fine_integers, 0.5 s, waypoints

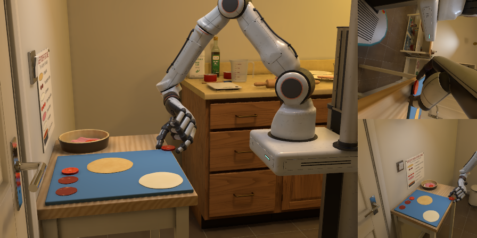R 492 -47 19, 52 59 -62, -76 65 -1, 38, tips 21 25 177, 21 108 178, 9 62 106, -14 57 94, -31 55 85. Base. Camera 630 1332 451, -12 -97 -23, -99 13 -1
49184,-4713,1892,-9521,20673,4524,3802,2123,2545,17656,2142,10772,17786,912,6182,10599,-1430,5708,9405,-3067,5505,8490,0,0,0

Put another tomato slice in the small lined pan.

49198,-4711,1889,-9522,20676,4520,2717,2126,3378,17661,2154,10094,17793,871,6198,10506,-1428,5717,9431,-2960,5520,8460,-10,13,0
